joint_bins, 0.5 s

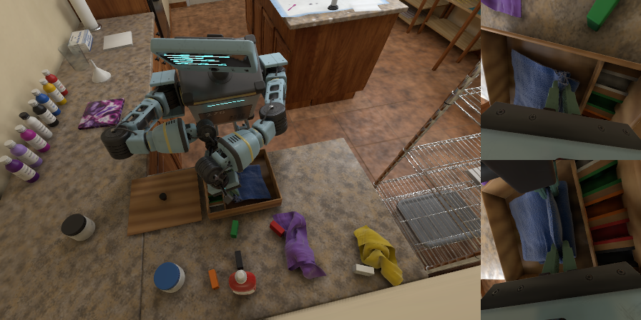R joints 132 33 -93 127 76 -71 104, 445 -36 958, 37 30 -88, -2 -94 -33, 9. L joints 132 -12 -99 52 96 -105 61, 553 -38 955, 1 33 -94, -1 -94 -33, 9. Torso joints 363. Base. Camera 964 -53 1763, -57 7 -82, 19 98 -5

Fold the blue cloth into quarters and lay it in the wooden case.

124 130 126 129 123 131 129 14 124 126 127 126 125 129 128 16 128 128 128 128
